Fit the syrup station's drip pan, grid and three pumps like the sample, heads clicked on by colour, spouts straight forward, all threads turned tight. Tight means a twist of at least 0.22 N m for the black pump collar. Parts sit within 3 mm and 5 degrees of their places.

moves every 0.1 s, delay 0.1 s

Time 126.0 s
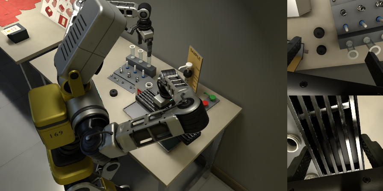C546 R522722436500600500422500437082e532640369 L498704535500600500460500592110e428649538

R472529511500498500500 L448505521e450523503
R477534509 L448505520
R482539507 L450505520
R489536505e500518521 L456504518
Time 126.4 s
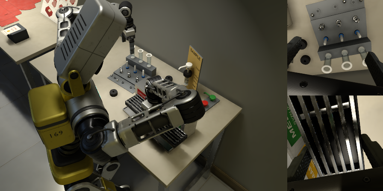C546 R510736441500600500424500436082e532645381 L476706543501600500460500592110e407659539

R495530502e500515515 L464503514
R498520500e501511508 L475502510
R499512499e501507504 L485501506
Re500501501 L493501503
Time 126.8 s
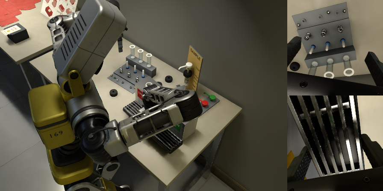C546 R508748442500600500424500436082e533652388 L462707549500600500460500592110e394671537

R500500500
hold
L500499500
R500499501
R496504506
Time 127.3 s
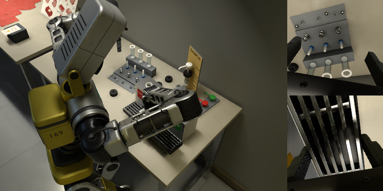C546 R508749442500600500424500436082e533652388 L461707549500600500460500592110e393672536

R492509512
R489512517
R489512518
R491509514
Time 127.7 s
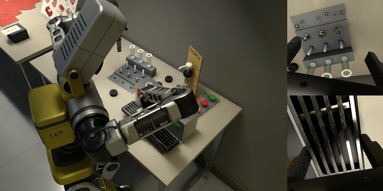C546 R505753447500600499423500436082e532656394 L461707549500600500460500592110e393672536

R494506509
R497503504
R499503501
R500503500
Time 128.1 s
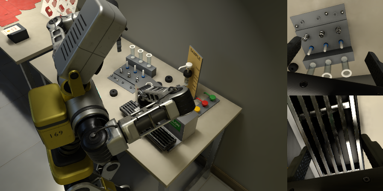C546 R502756450500600500424500436082e530659399 L461707549500600500460500592110e393672536

R500505500
R500504500
R500503499
hold
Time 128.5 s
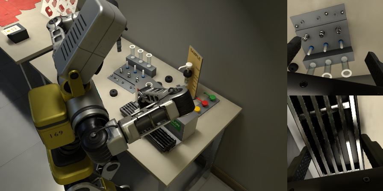C546 R502758450500600500424500436082e530661399 L461707549500600500460500592110e393672536

R500499500
R500498500500499500500
hold
hold
R500500500500500500512
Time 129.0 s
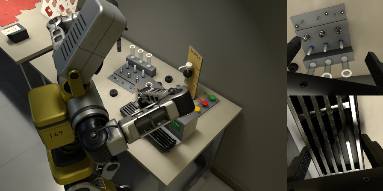C546 R502759450500600500424500435082e530661399 L461707549500600500460500592110e393672536

hold
hold
hold
R500499500
R500491500
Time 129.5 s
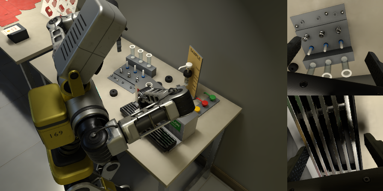C546 R502759450500600500424500435094e530661399 L461707549500600500460500592110e393672536

R500481500
R500474499
R498474498500500500460
R491483493500500500460
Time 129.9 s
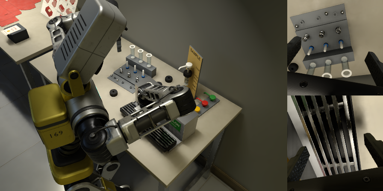C546 R502752450500600500424500435094e530657397 L461707549500600500460500592110e393672536

R485493487500500500460e498488498
R480500482500500500460
R479502482500500500460
R483502486500500501483
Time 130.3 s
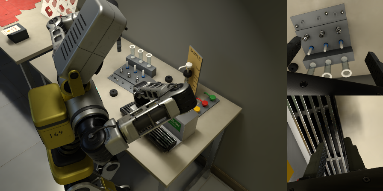C546 R497747445500600500424500435017e530651396 L461707549500600500460500592110e393672536

R490501491
R496501496
R498502499
R499511500
